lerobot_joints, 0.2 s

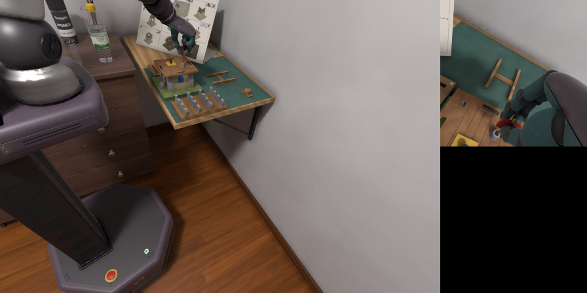R joints -43 21 -29 123 -40 3 74, 496 122 953, 4 15 -99, 98 -21 0, 3, tips 15 37 125, 24 54 126, 7 54 126, -10 43 56, -22 42 51. Torso joints 681. Base. Camera 68 -573 1293, 48 49 -73, 77 -63 9
{"j1.pos": -43.1, "j2.pos": 20.6, "j3.pos": -28.9, "j4.pos": 123.0, "j5.pos": -40.2, "j6.pos": 3.0, "j7.pos": 73.8, "grip.pos": 3, "thumb_x.pos": 15.1, "thumb_y.pos": 36.5, "thumb_z.pos": 124.8, "index_x.pos": 24.0, "index_y.pos": 54.3, "index_z.pos": 126.1, "middle_x.pos": 6.5, "middle_y.pos": 54.4, "middle_z.pos": 125.6, "ring_x.pos": -9.8, "ring_y.pos": 43.1, "ring_z.pos": 56.3, "little_x.pos": -22.0, "little_y.pos": 41.7, "little_z.pos": 50.9, "t1.pos": 680.8, "forward.pos": 0.0, "left.pos": 0.0, "turn_left.pos": 0.0}

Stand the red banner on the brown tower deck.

{"j1.pos": -40.2, "j2.pos": 18.0, "j3.pos": -25.4, "j4.pos": 122.5, "j5.pos": -39.8, "j6.pos": 6.1, "j7.pos": 72.0, "grip.pos": 14, "thumb_x.pos": 15.1, "thumb_y.pos": 29.5, "thumb_z.pos": 124.2, "index_x.pos": 24.0, "index_y.pos": 62.9, "index_z.pos": 125.5, "middle_x.pos": 6.6, "middle_y.pos": 62.0, "middle_z.pos": 125.0, "ring_x.pos": -9.8, "ring_y.pos": 42.2, "ring_z.pos": 57.8, "little_x.pos": -21.4, "little_y.pos": 41.2, "little_z.pos": 52.8, "t1.pos": 680.8, "forward.pos": -0.1, "left.pos": -0.1, "turn_left.pos": 0.0}
